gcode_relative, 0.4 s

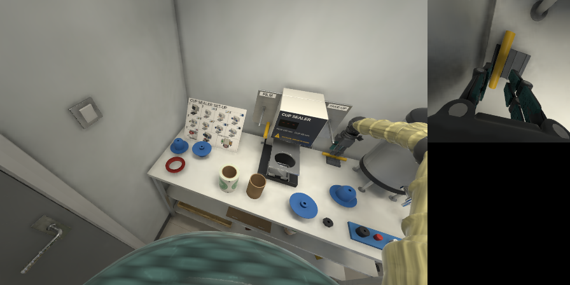R 863 -731 78, 7 -3 -100, -95 32 -8, 36. Base. Camera 132 4 848, 70 5 -72, 7 -100 0

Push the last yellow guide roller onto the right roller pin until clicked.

G91 G1 X5.3 Y-0.8 Z-4.2 A1.2 B0.6 C-2.2 S35.7
